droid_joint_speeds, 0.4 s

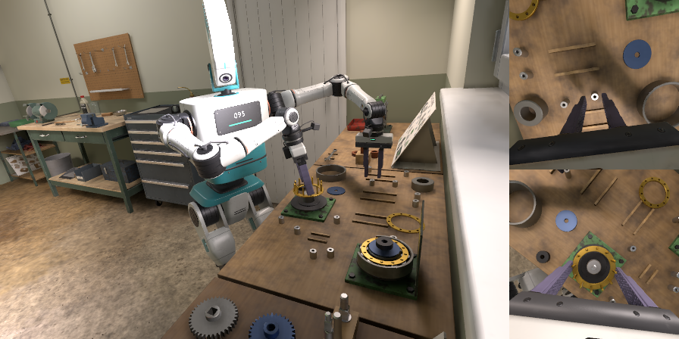R joints 80 3 -76 97 -105 94 33, 397 96 898, 11 17 -98, 84 -54 0, 102. L joints 113 68 -124 98 -83 77 -36, 446 405 850, 0 0 -100, -89 -46 0, 38. Torso joints 308. Base. Camera 1135 -564 1363, -80 48 -36, 56 82 -12

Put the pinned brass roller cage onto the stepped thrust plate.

[-0.13, 0.03, -0.13, 0.00, -0.14, -0.13, -0.01, 0.28, -0.14, -0.01, -0.03, -0.01, -0.06, -0.15, 0.02, 0.71, 0.000, 0.000, 0.000, 0.000]
